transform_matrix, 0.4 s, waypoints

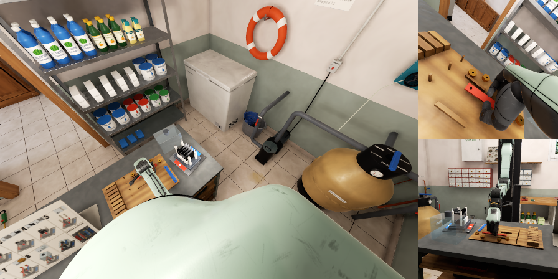R 661 26 18, 0 0 -100, 100 4 0, 6, tips 23 35 130, 24 69 131, 8 52 80, -13 49 71. Base. Camera 85 -49 940, 43 -39 -82, -67 -74 0
matrix: -0.041 0.999 -0.001 0.661 0.999 0.041 -0.002 0.026 -0.002 -0.001 -1.000 0.018; gripper: 0.006; thumb: 0.023 0.035 0.130; index: 0.024 0.069 0.131; middle: 0.008 0.052 0.080; ring: -0.013 0.049 0.071
base: 0.000 0.000 0.000

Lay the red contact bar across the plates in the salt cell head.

matrix: 0.117 0.993 0.000 0.655 0.993 -0.117 -0.001 0.011 -0.001 0.000 -1.000 0.055; gripper: 0.000; thumb: 0.022 0.040 0.126; index: 0.025 0.061 0.127; middle: 0.008 0.053 0.077; ring: -0.013 0.050 0.068
